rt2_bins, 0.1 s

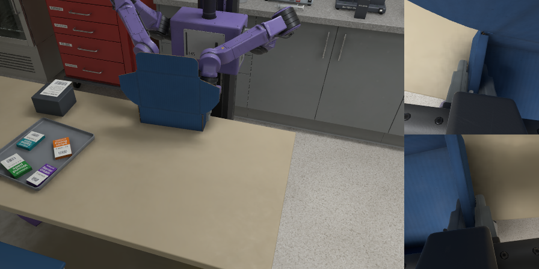R 558 -99 887, 21 2 -98, 9 -100 0, 13. L 573 144 884, 41 4 -91, 9 -100 0, 14. Base. Camera 1616 461 1716, -73 -23 -64, -30 95 0

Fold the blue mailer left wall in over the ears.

0 128 128 128 128 128 128 254 128 128 124 128 128 128 226 128 128 128
